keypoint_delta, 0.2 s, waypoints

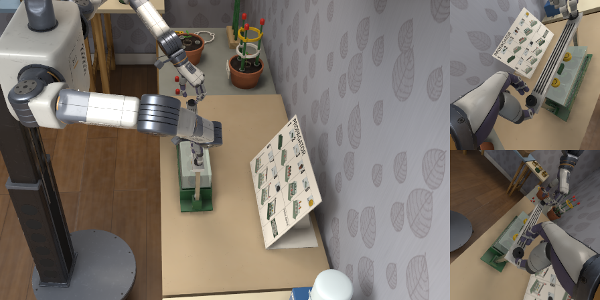R -11 1238 1200, 0 100 0, -22 0 98, 39, tips 15 20 124, 24 74 126, 6 74 125, -10 40 66, -21 39 59. L -48 1239 1510, 0 100 0, -88 0 47, 40, tips 14 -19 124, 23 -74 125, 7 -74 125, -10 -40 66, -22 -39 59. Camera 2295, 5 71 70, 100 -7 0

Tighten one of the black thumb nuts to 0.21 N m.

R501500500518500502482500497t500500500i500501500m500500500l499500500 L501500500490501483510501514t500500500i500499500m500499500r500500500l500500500
